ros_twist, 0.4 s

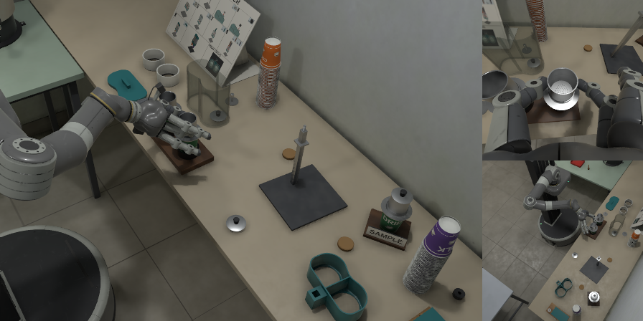R 592 -157 158, 84 -10 -53, -11 -99 1, 50, tips 0 -38 176, 30 105 171, 0 35 178, -30 106 170. Base. Camera 2 -1152 1217, 44 53 -73, 81 -58 6

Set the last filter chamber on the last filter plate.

twist: {linear: {x: 0.001, y: 0.000, z: -0.006}, angular: {x: 0.00, y: 0.00, z: 0.00}}
gripper: {position: 0.055}
thumb: {thumb_x: 0.000, thumb_y: -0.020, thumb_z: 0.002}
index: {index_x: 0.000, index_y: 0.000, index_z: 0.000}
middle: {middle_x: 0.000, middle_y: 0.024, middle_z: 0.004}
ring: {ring_x: 0.000, ring_y: 0.000, ring_z: 0.000}
cmd_vel: {linear: {x: 0.000, y: 0.000}, angular: {z: 0.000}}
